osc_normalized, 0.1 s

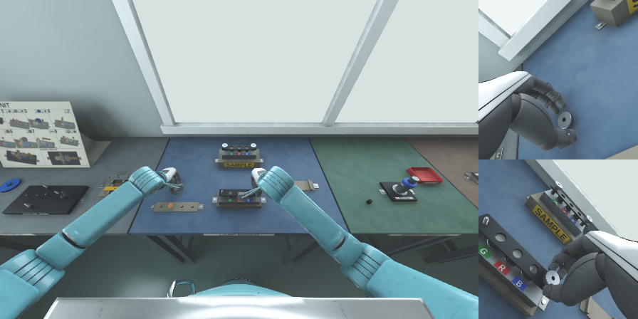R 442 -67 76, 0 0 -100, 100 8 0, 18, tips 15 28 124, 24 62 125, 6 61 125. L 488 272 21, 0 0 -100, -99 -15 0, 37, tips 15 -21 124, 24 -72 125, 6 -72 125. Base. Head 0 48. Camera 118 0 606, 67 0 -74, 0 -100 0

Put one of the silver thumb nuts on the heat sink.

[0.000, 0.000, 0.000, 0.000, -0.001, -0.019, 0.92, 0.000, 0.000, 0.000, 0.000, 0.000, 0.000, 0.000, 0.000, 0.000, 0.000, 0.000, 0.000, 0.000, 0.000, 0.000, 0.25, 0.000, 0.000, 0.000, 0.000, 0.000, 0.000, 0.000, 0.000, 0.000, 0.000, 0.000, 0.000, 0.000, 0.000]
